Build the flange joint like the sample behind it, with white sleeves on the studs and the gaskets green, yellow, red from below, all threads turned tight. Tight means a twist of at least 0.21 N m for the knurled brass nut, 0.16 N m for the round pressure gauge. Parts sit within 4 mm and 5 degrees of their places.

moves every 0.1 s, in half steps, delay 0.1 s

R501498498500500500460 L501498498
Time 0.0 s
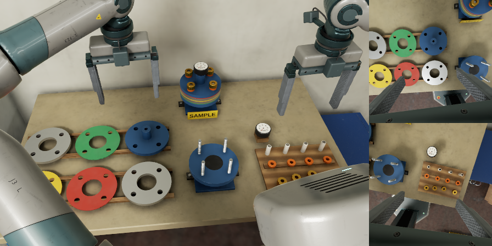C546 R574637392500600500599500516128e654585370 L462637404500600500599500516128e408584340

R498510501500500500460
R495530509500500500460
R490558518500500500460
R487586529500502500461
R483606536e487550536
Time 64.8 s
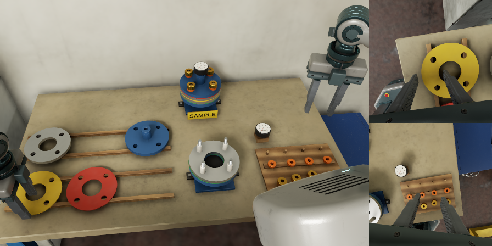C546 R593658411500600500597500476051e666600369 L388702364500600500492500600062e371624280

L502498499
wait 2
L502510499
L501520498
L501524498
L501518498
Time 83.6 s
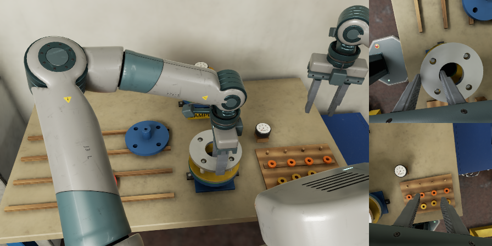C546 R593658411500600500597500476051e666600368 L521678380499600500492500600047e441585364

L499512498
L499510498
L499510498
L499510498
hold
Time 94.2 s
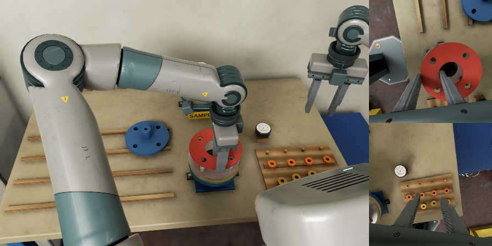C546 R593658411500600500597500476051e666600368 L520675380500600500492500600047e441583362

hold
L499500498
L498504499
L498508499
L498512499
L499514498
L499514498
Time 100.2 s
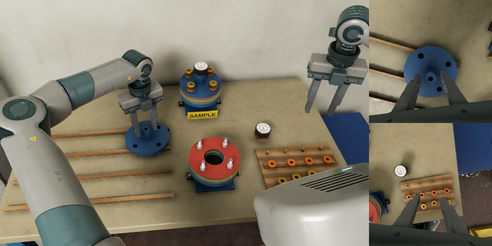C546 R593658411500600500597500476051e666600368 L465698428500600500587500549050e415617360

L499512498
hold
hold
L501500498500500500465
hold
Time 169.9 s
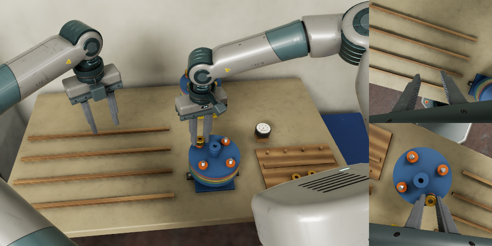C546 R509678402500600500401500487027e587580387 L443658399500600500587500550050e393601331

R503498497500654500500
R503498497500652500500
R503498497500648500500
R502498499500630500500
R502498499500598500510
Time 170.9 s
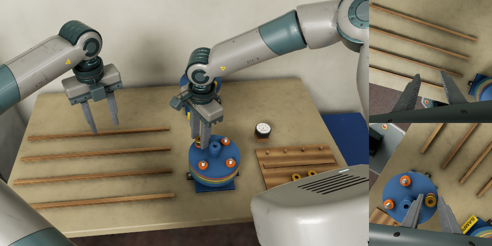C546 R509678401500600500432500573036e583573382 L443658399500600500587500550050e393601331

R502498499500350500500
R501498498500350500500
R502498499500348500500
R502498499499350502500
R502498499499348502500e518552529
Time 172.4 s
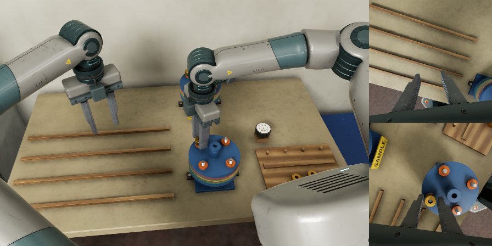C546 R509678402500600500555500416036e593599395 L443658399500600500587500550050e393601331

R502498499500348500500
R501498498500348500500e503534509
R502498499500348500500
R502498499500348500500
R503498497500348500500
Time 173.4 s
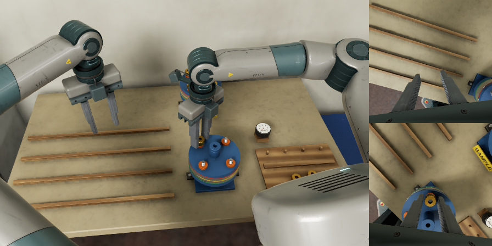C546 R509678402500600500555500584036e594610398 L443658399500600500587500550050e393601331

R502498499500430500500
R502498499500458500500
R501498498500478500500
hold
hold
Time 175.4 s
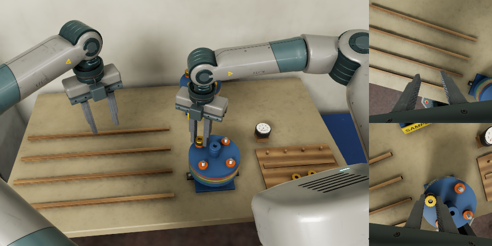C546 R509678401500600500582500442027e593600396 L443658399500600500587500550050e393601331

R502498499500652500500e489466488
R502498499500652500500
R502498499500652500500
R502498499500652500500
R502498499500654500500e484460483
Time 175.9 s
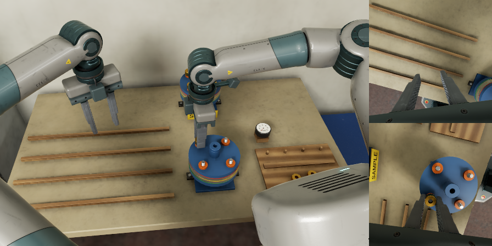C546 R509678402500600500496500400027e592593393 L443658399500600500587500550050e393601331

R503498497500654500500
R503498497500654500500
R503498497500652500500
R503498497500652500500e477456478
R503498497500652500500
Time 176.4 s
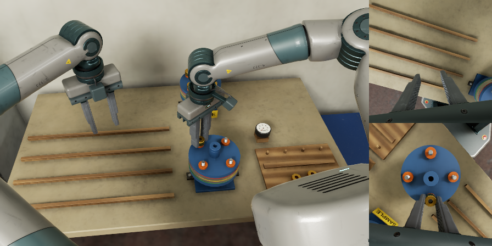C546 R509678402500600500413500450027e589585389 L443658399500600500587500550050e393601331

R503498497500652500500
R503498497498652499500e470454470
R503498497498652499500
R503498497500654500500
R503498497500650500500
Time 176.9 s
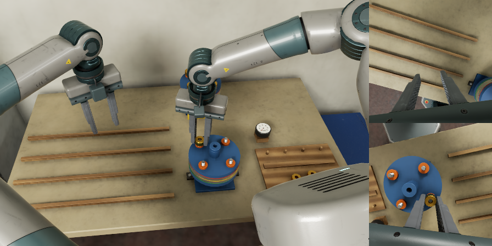C546 R509678402500600500411500545027e584575383 L443658399500600500586500550050e393601331

R503498497500632500500
R502498499500598500510
R502498499500524500509
R502498499500450500500
R502498499500392500500
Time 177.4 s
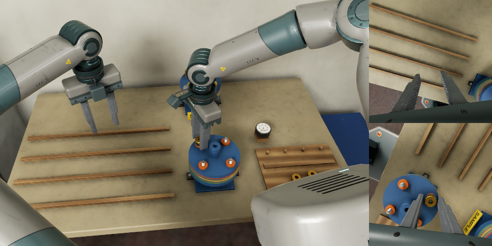C546 R509678401500600500456500590036e581570380 L443658399500600500587500550050e393601331

R502500499500364500500
R502498501500354500500
R502498499500350500500
R502498499500348500500e523554534
R502498499500348500500
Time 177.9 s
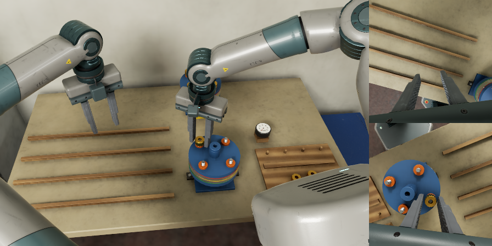C546 R509678401500600500403500523036e587580387 L443658399500600500587500550050e393601331

R502498499500348500500
R502498499499348502500
R502500499499350502500
R502498499499350502500e514546521
R502498499500348500500
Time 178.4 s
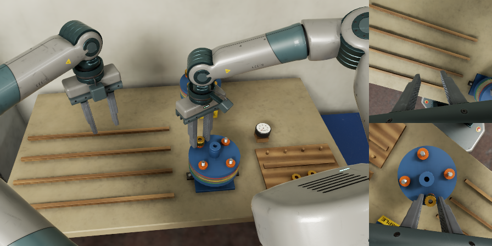C546 R509678401500600500427500431036e591589392 L443658399500600500587500550050e393601331

R502498499500348500500
R502498499500348500500
R502500499500348500500
R502498499499348502500e506540514
R501500496499348502500
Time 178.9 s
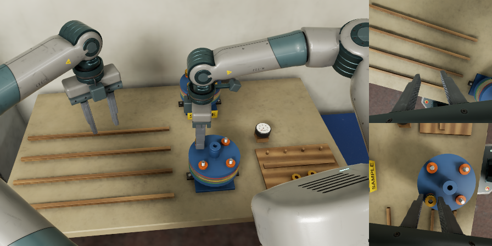C546 R509678402500600500518500402036e593597395 L443658399500600500586500550050e393601331

R503498497500348500500
R501498496500348500500
R502498499500348500500
R502498499500350500500e503534509
R502498499500350500500
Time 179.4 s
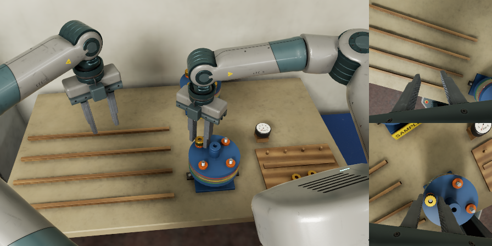C546 R509678401500600500592500462036e594604397 L443658399500600500587500550050e393601331

R502500499500348500500
R502498499500348500500e496528507
R502500499500348500500
R502498499500348500500
R503498497500352500500
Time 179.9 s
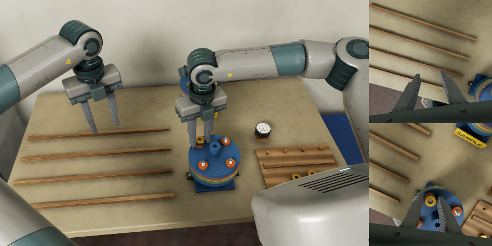C546 R509678402500600500583500556036e594609398 L443658399500600500587500550050e393601331

R502498499500370500500
R502498499500394500479
R502498499500428500500
R501498496500456500500e496506501
R502498499
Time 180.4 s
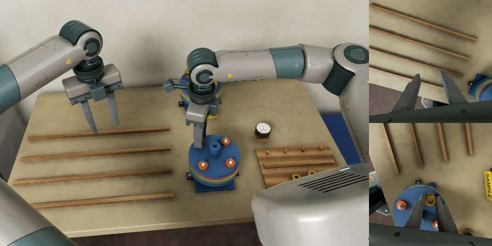C546 R509678401500600500522500597027e594612399 L443658399500600500587500550050e393601331

hold
hold
hold
hold
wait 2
R502498499500544500500
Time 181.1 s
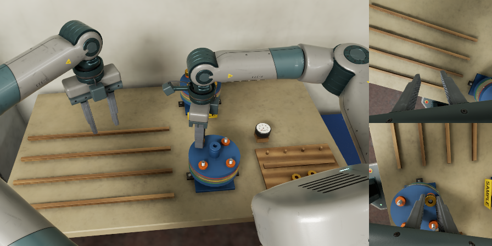C546 R509678402500600500516500599026e594612399 L443658399500600500587500550050e393601331

R502500499502590501500
R502500499502630501500e499478496
R502500499502646501500
R502500499500652500500
R502500499500654500500
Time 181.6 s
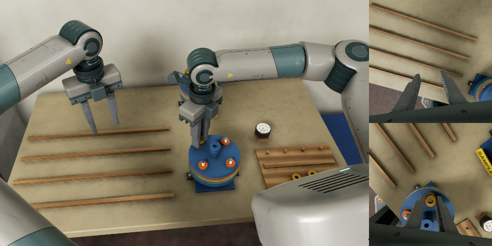C546 R509678401500600500578500562026e594609398 L443658399500600500587500550050e393601331

R502500499500654500500e494474494
R502500499500654500500
R502500499500654500500
R502500499500656500500
R502500499501656498500
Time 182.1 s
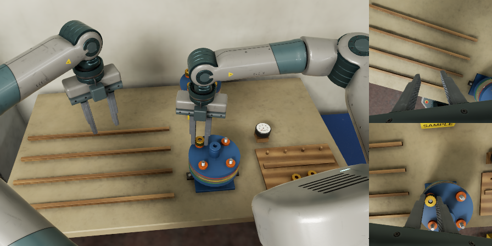C546 R509678401500600500594500467026e594603397 L443658399500600500587500550050e393601331

R502500499501656498500e490470491
R502500499500654500500
R502500499500654500500e490460486
R502500499500654500500
R502500499500656500500
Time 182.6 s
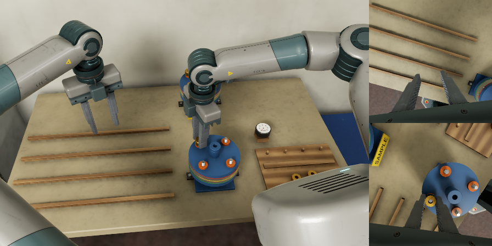C546 R509678401500600500522500402026e593596394 L443658399500600500587500550050e393601331

R502500499500656500500
R502500499500652500500
R502500499500636500500e486466485
R502500499500618500500
R502500499500604500500
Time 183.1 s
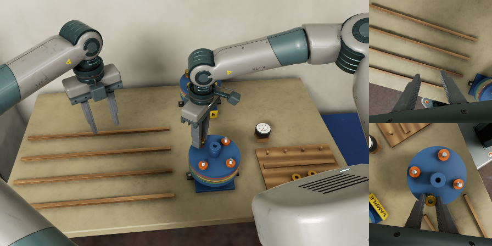C546 R509678402500600500434500425026e591589392 L443658399500600500587500550050e393601331

R502500499500596500500
R502500499500594500500
R502500499500592500500
R502500499500592500500
R502500499500588500500e483474486
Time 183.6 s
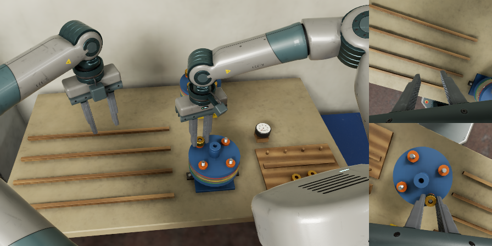C546 R509678402500600500403500477026e589584389 L443658399500600500587500550050e393601331

R502500499500574500500
R502500499500558500500
R502498499500494500500
hold
hold
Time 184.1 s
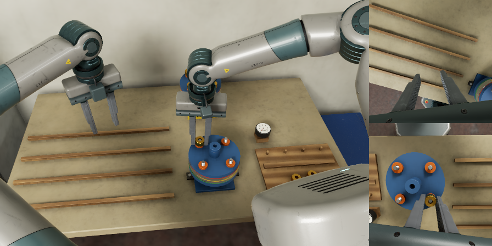C546 R509678402500600500400500502027e588582388 L443658399500600500587500550050e393601331

hold
hold
R503498497500538500500
R503498497500584500500
R502498499500626500500
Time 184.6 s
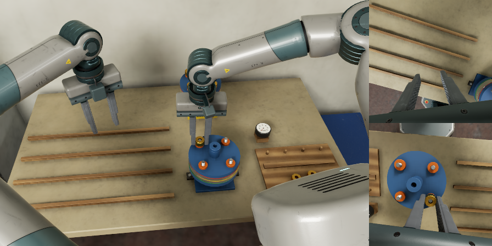C546 R509678401500600500400500510027e588581388 L443658399500600500587500550050e393601331

R502498499500640500500
R502498499500608500500
R502498499500568500500
hold
R502498499
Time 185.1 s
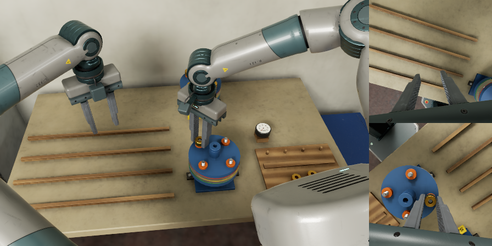C546 R509679402500600500426500568027e585575384 L443658399500600500587500550050e393601331

hold
hold
R502498499502498501511
hold
hold
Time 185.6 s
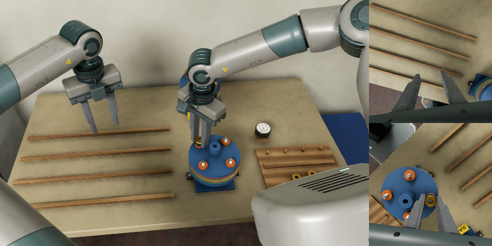C546 R509679402500600500427500569038e584575384 L443658399500600500587500550050e393601331

hold
R502494499
R503474497
R505448497500498500500
R519424493500486500500
R536412490500472500504
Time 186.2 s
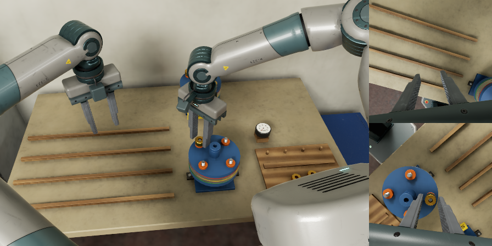C546 R509675402500600500427500568038e586573382 L443658399500600500587500550050e393601331

R552424487500460500500
R561444485500454500500
R565468485500450500500
R565484485500448500500e565504501
R565494485501448498500
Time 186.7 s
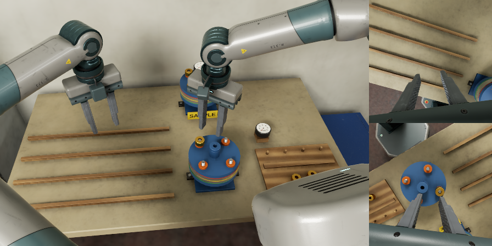C546 R518663399499600500411499546042e599570381 L443658399500600500587500550050e393601331

R566498483501448498500
R566500483500448500500
R568502483500448500500
R567504485498448499500
R567506485498448499500
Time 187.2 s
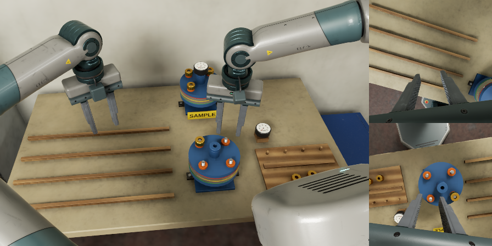C546 R530663397500600501401499514042e613572381 L443658399500600500586500550050e393601331

R565510485500448500500
R566514483500448500500
R566520483500448500500
R566526483500448500500
R565532485500448500500e561534500
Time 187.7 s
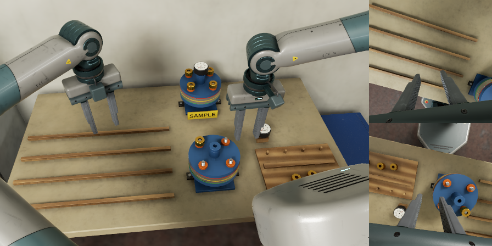C546 R543665394500600500402500479042e626577381 L443658399500600500587500550050e393601331

R565538485500448500500
R565540485501448498500
R566542483501448498500
R566544483500448500500
R566544483500448500500
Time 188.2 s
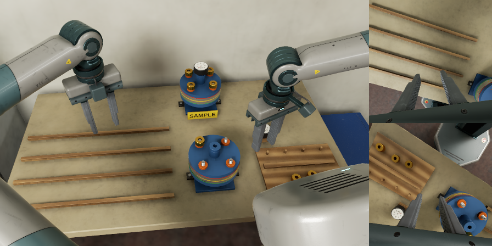C546 R555673391500600501415500447042e638584380 L443658399500600500587500550050e393601331

R565546485500448500500
R566546483500448500500
R565546485500448500500
R565544485500448500500e558542482
R565546485501448498500
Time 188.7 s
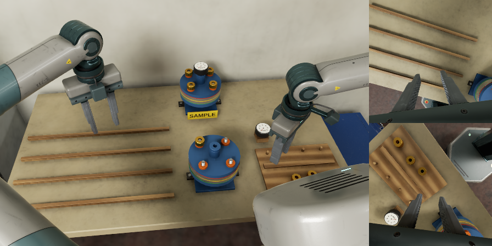C546 R567682389499600500438500422042e650593378 L443658399500600500587500550050e393601331

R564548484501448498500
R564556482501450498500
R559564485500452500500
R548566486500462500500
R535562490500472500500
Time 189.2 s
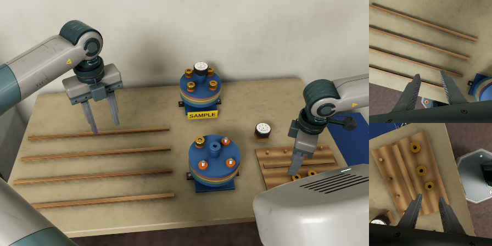C546 R579692386500600500467500406042e661602374 L443658399500600500587500550050e393601331

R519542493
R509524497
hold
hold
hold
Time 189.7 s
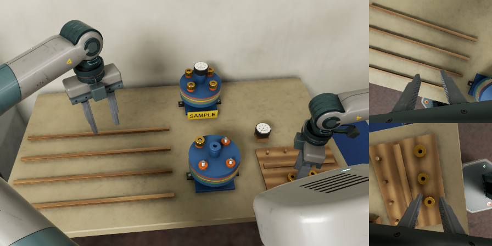C546 R582699385500600500476500403042e663606374 L443658399500600500586500550050e393601331

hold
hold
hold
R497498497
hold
